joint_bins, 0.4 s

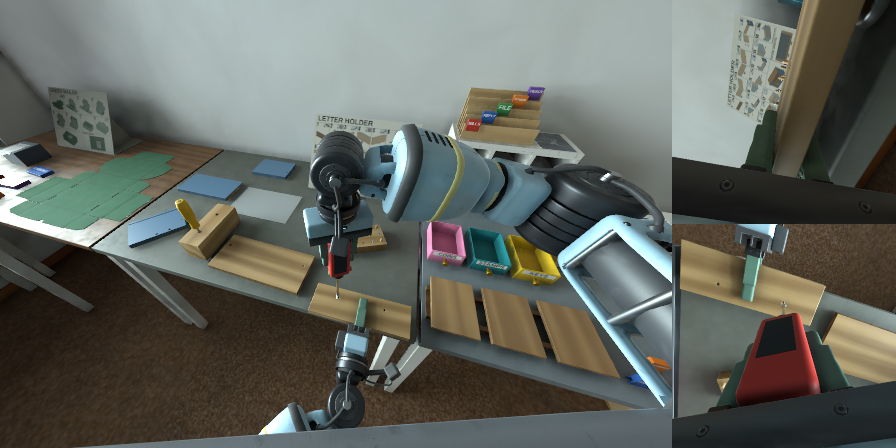R joints 111 17 -83 99 -92 96 71, 458 -22 979, 0 0 -100, -19 98 0, 42. L joints 27 3 -61 89 -89 -44 4, 439 -87 795, 95 -30 1, 0 -1 -100, 16. Torso joints 432. Base. Head -3 45. Camera 182 -4 1345, 71 -4 -70, -5 -100 0

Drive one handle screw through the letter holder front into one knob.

128 127 128 128 128 128 129 74 128 128 128 128 128 128 128 0 128 128 128 128 128 128
